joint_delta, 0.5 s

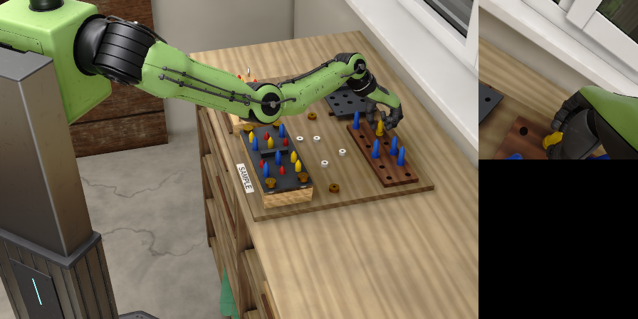R joints 44 30 46 -63 37, 629 -528 62, -1 0 -100, 59 -81 0, 23, tips 15 28 124, 23 66 125, 6 65 125, -10 40 66. Torso joints 815. Base. Camera -805 -963 1060, 68 42 -60, 50 -86 -4

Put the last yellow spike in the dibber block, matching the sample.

R500499496505500491t500505500i500496500m500497500r500500500 B500500500
